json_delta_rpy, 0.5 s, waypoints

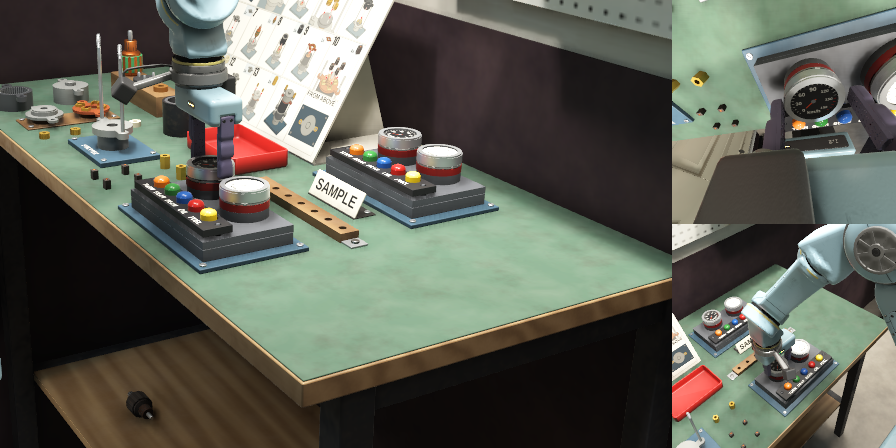R 491 53 74, 1 1 -100, -2 -100 -1, 63. Camera -102 -1146 496, 52 78 -36, 84 -55 3

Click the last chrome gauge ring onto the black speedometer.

{"arm": {"position": {"x": -0.3, "y": -7.9, "z": 11.1}, "rotation": {"roll": 0.0, "pitch": 0.0, "yaw": 0.1}}}
